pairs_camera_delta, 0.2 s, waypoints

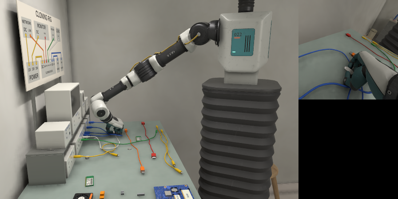R -200 194 1358, -18 84 52, 88 -10 46, 4, tips 17 32 106, 18 60 108, 7 43 74, -10 40 66, -21 39 59. Base. Camera 470, 0 -98 -21

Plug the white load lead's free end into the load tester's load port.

position x=+0 y=+0 z=+0 grip=-4 thumb thumb_x=+1 thumb_y=+7 thumb_z=-3 index index_x=+2 index_y=-8 index_z=-4 middle middle_x=+0 middle_y=+0 middle_z=-3 ring ring_x=+0 ring_y=+0 ring_z=-3 little little_x=+1 little_y=+0 little_z=-3 | base forward=+0 left=+0 turn_left=+0.0
